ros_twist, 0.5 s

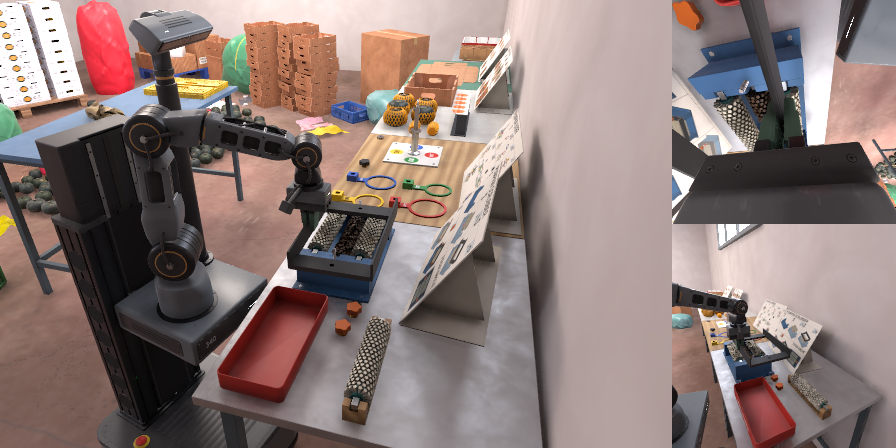R 345 182 171, 1 1 -100, -97 -24 -1, 6. Base. Camera 907 -654 757, -44 74 -51, 87 50 -1

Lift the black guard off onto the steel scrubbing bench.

twist: {linear: {x: 0.113, y: -0.213, z: -0.004}, angular: {x: 0.02, y: -0.05, z: 0.00}}
gripper: {position: 0.000}
cmd_vel: {linear: {x: 0.000, y: 0.000}, angular: {z: 0.000}}
